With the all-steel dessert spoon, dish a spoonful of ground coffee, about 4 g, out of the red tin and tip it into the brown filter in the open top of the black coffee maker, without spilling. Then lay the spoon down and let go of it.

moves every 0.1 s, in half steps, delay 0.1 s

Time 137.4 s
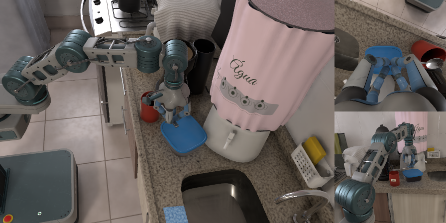C550 R520691401507600499523499597012t500485656i515500656m500516657r485500657e446637415

hold
hold
hold
hold
R499500504
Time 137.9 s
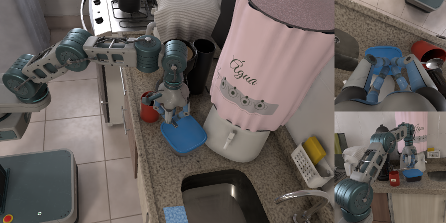C550 R520691402507600499523499597012t500485656i515500656m500516657r485500657e446637416

hold
hold
hold
hold
R496494497500502500500
R492484497500508500500
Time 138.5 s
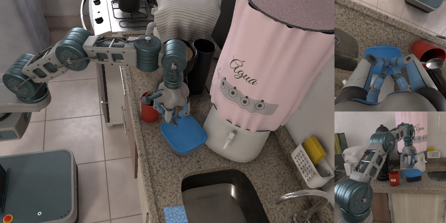C550 R520691402507600499523499597012t500485656i515500656m500516657r485500657e446637416

R485470491500516500500e487480480
R478456488502522500500e477470458
R469444481502528500500e467468452
R460436483502532498500e464466470
R459436493502536498500
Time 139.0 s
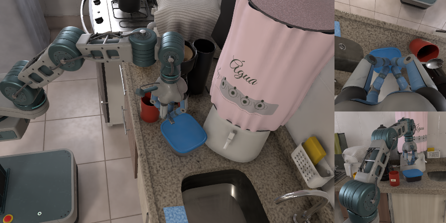C550 R515680399507600499541498591012t500485656i515500656m500516657r485500657e440630409

R461438502504538501500
R465442504504538501500
R468446511504538501500
R468454519502538500500
R473460528502536500500
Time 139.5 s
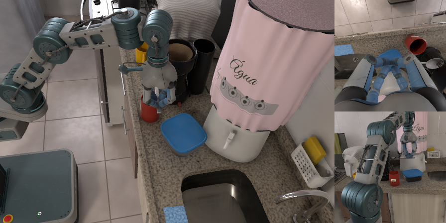C550 R506665400508600499569495572012t500485656i515500656m500516657r485500657e433624411

R480468535504536501500
R485474542504536501500
R491484551504534501500
R495488556502532500500
R496494558502530500500
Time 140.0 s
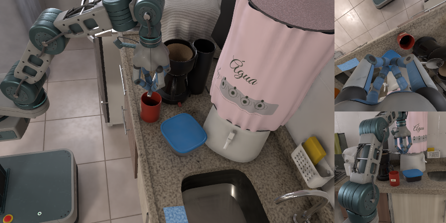C550 R501658412507600499590494544012t500485656i515500656m500516657r485500657e431622419

R498498559504528501500
R500500561504528501500
R500500561504528501500
R500500561504528501500
R500502559504528501500
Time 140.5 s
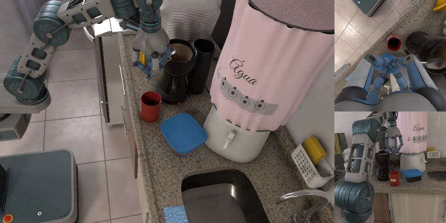C550 R501658426507600500597493521012t500485656i515500656m500516657r485500657e431622427

R506502552502522498500
R509502544501516494500
R514504527502504490500
R518508511500492488500
R525510494499480484500
